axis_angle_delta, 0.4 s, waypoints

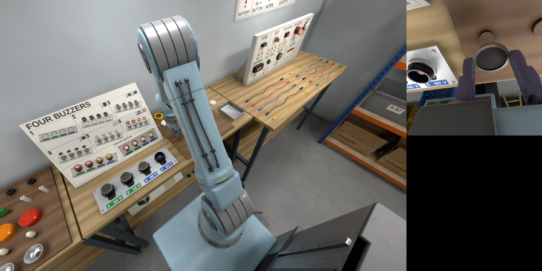R 476 -89 876, 0 1 -100, 0 -100 -1, 41. Base. Camera -1 135 1467, 49 -41 -77, -65 -76 0

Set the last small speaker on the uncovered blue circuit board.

position: -3.0 10.4 0.4; rotation: -0.30 0.68 0.67 0.4; gripper: 3.5
base: 0.0 0.0 0.0
